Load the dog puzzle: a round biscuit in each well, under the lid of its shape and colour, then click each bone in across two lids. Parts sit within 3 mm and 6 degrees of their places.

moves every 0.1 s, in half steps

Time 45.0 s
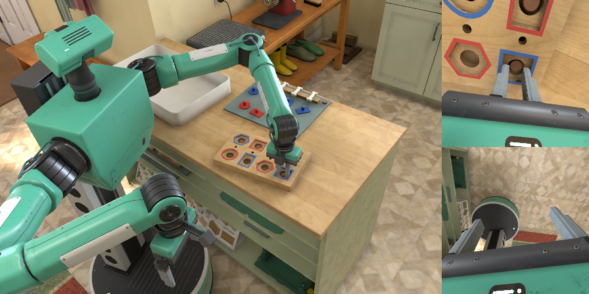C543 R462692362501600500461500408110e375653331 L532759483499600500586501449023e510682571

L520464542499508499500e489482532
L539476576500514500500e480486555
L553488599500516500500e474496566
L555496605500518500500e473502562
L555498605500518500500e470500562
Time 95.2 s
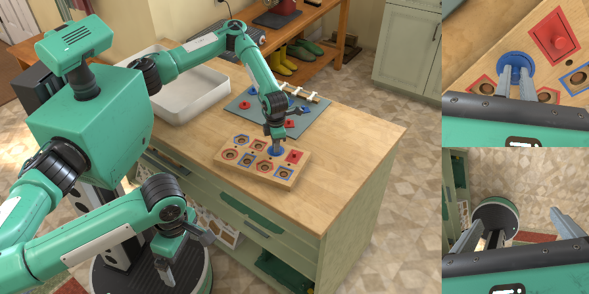C543 R462692362501600500461500408110e375653331 L528759514499600500514500401015e497680598

L499506501
L499504501
hold
hold
L499500501500500500514
hold
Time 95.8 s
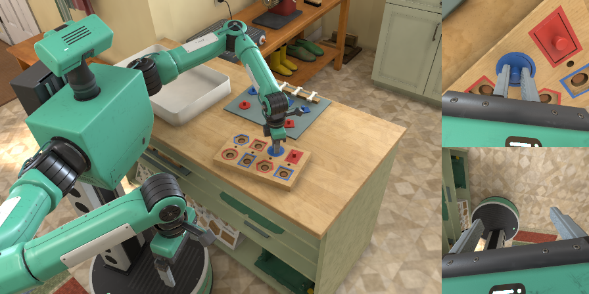C543 R462692362501600500461500408110e375653331 L529760514499600500514500401028e497681598

hold
hold
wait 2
L497480500
L500460503
L504442516
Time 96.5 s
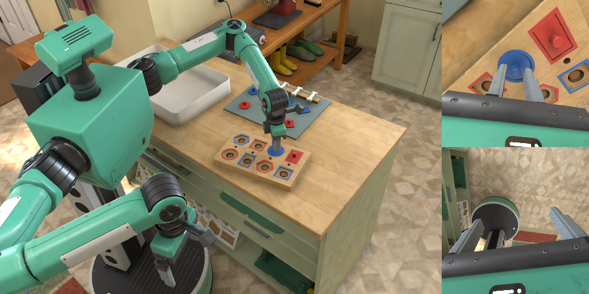C543 R462692362501600500461500408110e375653331 L529755514500600500514500401029e496680599

L512438533
L525456564
L536482593e459500550
L543498609e455502551
L544500610e455506548
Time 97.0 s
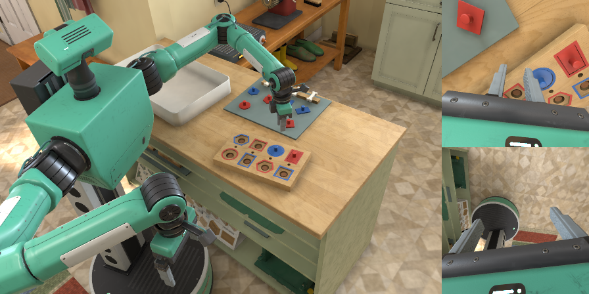C543 R462692362501600500461500408110e375653331 L537748535499600499514499401029e487678610

L541506607e459510541
L540512603e465510533
L535528586e477506519
L525540564
L513538537
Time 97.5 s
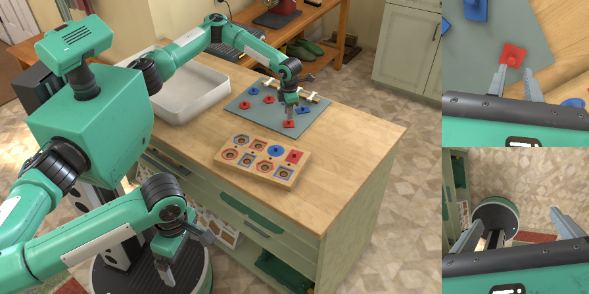C543 R462692362501600500461500408110e375653331 L546754556499600499514500401029e479680618

L504530516
L498516504
L497504500
hold
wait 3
L499496499
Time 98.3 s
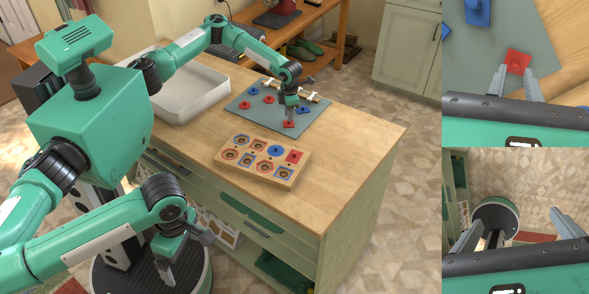C543 R462692362501600500461500408110e375653331 L547758558500600500514500401029e478681618

hold
hold
hold
L499510499
L497522497
L497526500
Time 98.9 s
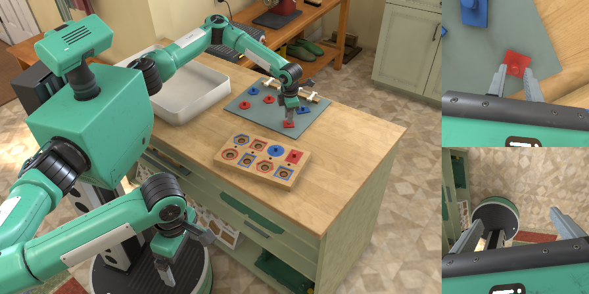C543 R462692362501600500461500408110e375653331 L547760558500600500514500401029e479682618

L497522500
L497516500
L499510499
hold
hold
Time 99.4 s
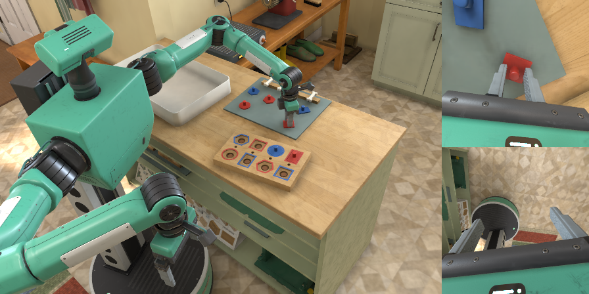C543 R462692362501600500461500408110e375653331 L547764557500600500514500401029e480683617

L499498501500500500482
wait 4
L497498500500500500495
hold
hold
L497484500499502499500
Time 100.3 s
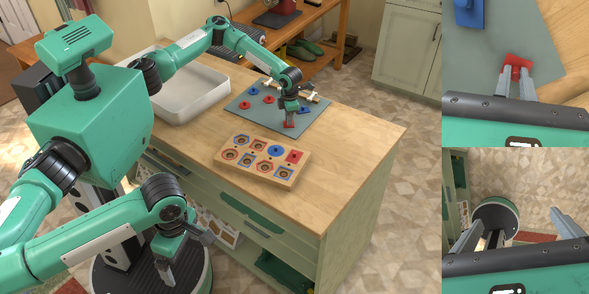C543 R462692362501600500461500408110e375653331 L547764557499600500514500401015e480683617

L493468496499506499500
L478454480500514500500
L459448459500522500500
L442460442500526500500
L430480432500526500500
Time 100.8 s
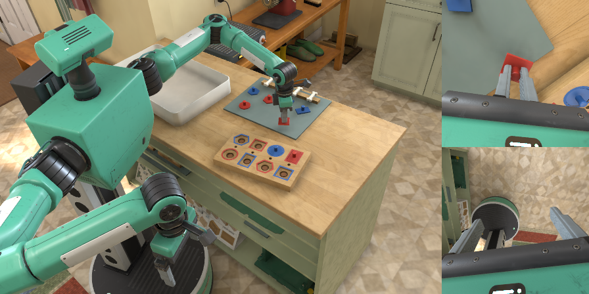C543 R462692362501600500461500408110e375653331 L539755550500600500500500400015e478681618

L425494427501526501500
L424498426501524501500e520494484
L424498426499526501500e525488477
L427498429499526501500e526492478
L435502440499524501500e526498475
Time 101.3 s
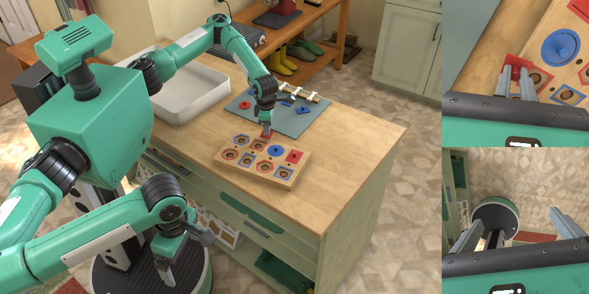C543 R462692362501600500461500408110e375653331 L522754533500600500479500402015e483680614

L449506452500520500500
L467512468500516500500
L481514483499510501500
L490508493499506501500
hold
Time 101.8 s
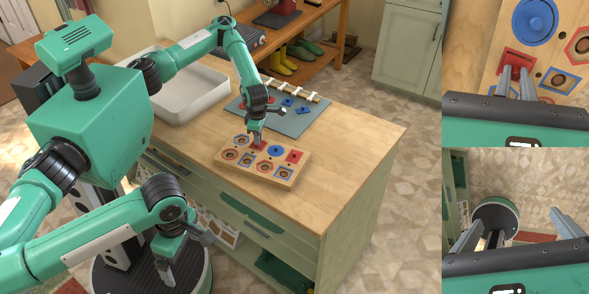C543 R462692362501600500461500408110e375653331 L512757523499600500464499407015e487680610

hold
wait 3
L500500503
hold
hold
hold
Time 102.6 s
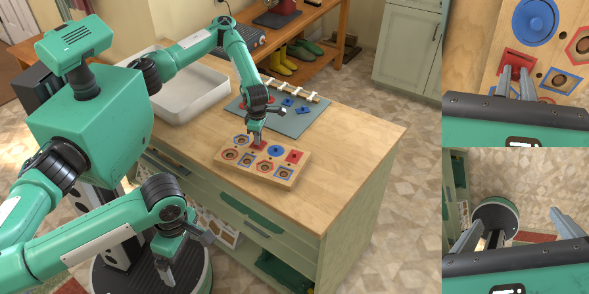C543 R462692362501600500461500408110e375653331 L513757523499600500464499407015e487680610

L497502500
L497506500
L499508501
L499508501
L499508501
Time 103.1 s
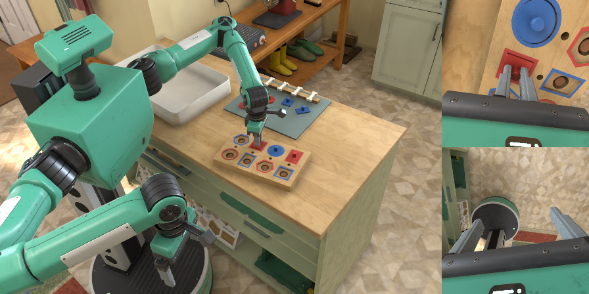C543 R462692362501600500461500408110e375653331 L512759523499600500464499407015e487681610

L499508499
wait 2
L499500501
hold
L499500501500498500513
hold
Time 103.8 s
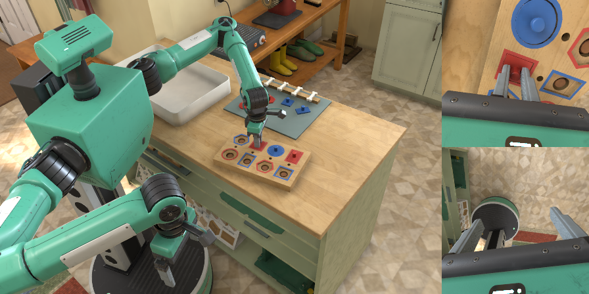C543 R462692362501600500461500408110e375653331 L512760523499600500465499406027e487681610

hold
hold
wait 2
L499480501
L498462504
L498444527499496499500
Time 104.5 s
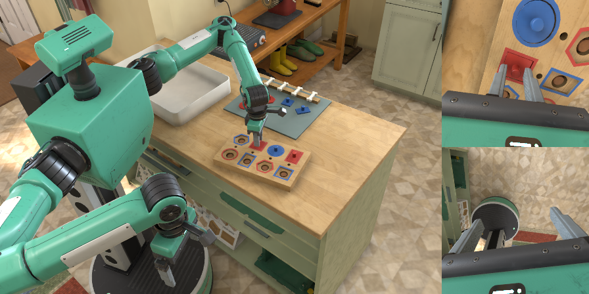C543 R462692362501600500461500408110e375653331 L513756524499600500465499406028e486680611

L499438554500490500500
L499456586500486500500
L500484605500484500500
L500498616501484499500
L501500617503484500500
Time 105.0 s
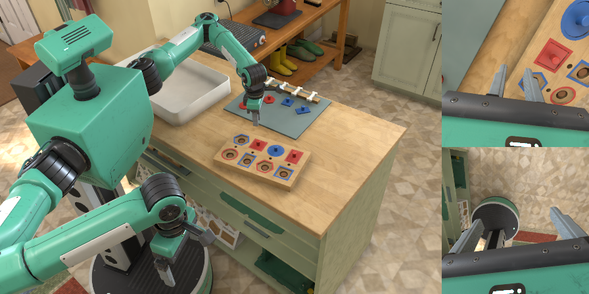C543 R462692362501600500461500408110e375653331 L513748542500600499475499403028e467682626

L501498615501484501500
L500498616500484500500
L500498616501486499500e413518533
L500500616501486499500e420520526
L501498615501484499500e430518520
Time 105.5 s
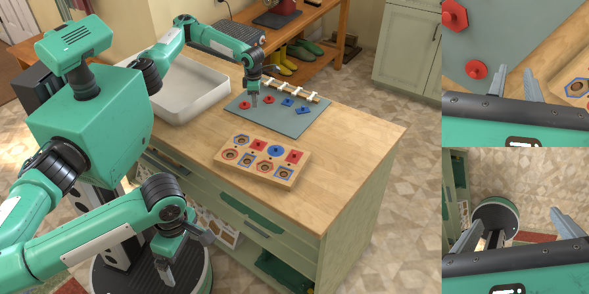C543 R462692362501600500461500408110e375653331 L513748576500600499490499401028e443687637

L501498615501484499500e435514515
L500498613503484500500e440516513
L500500613501484501500
L500506613500486500500
L500512610501486499500
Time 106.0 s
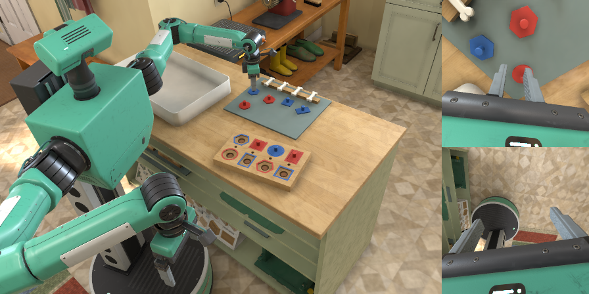C543 R462692362501600500461500408110e375653331 L514748606500600499504499400028e427690640

L499528592501486499500e474508502
L500540566501486499500
L500540538501490499500
L498530516501494499500
L499514501
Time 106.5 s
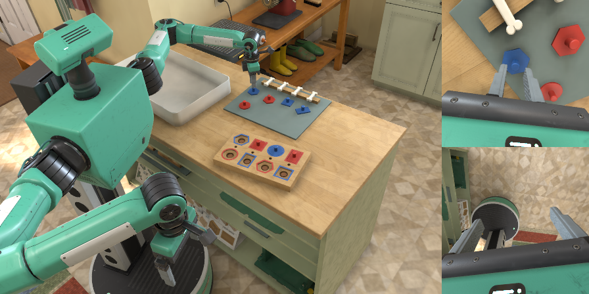C543 R462692362501600500461500408110e375653331 L514757621500600500514500401028e423691640

L497504500
hold
hold
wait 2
L499496499
L497496497
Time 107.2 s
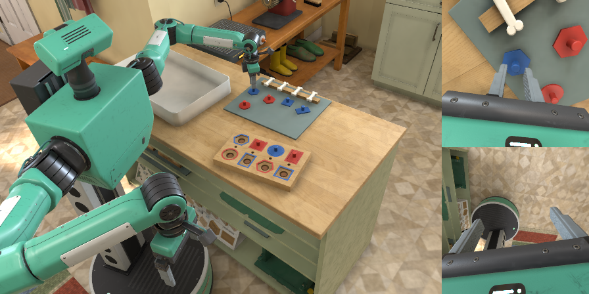C543 R462692362501600500461500408110e375653331 L514758621501600500514500401028e423690640

hold
hold
hold
L499510499
L499520499500498500500
L500524500
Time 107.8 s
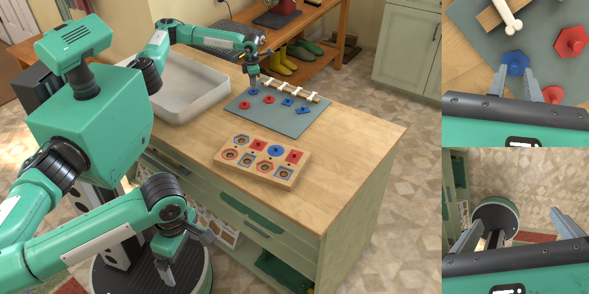C543 R462692362501600500461500408110e375653331 L514760621501600500514500401028e424690640

L499522501
L497516500
L499510499
hold
hold
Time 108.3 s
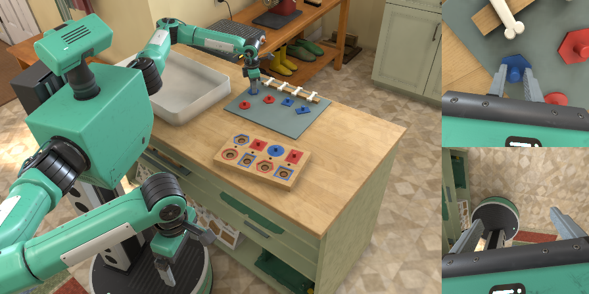C543 R462692362501600500461500408110e375653331 L514765621501600500515500401028e425690640

hold
L497498500500500500482
hold
hold
hold
hold
L497498500500500500494
L497498500500500500504
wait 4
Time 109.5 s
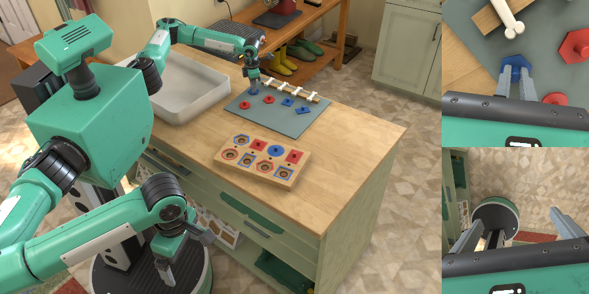C543 R462692362501600500461500408110e375653331 L514765621500600500515500401014e425690640

L497480497500498500500e497506500
L496464490500496500500e497506500
L491452462500492500500e497506500
L483450433500488500500e504502499
L480464409500486500500e510500499
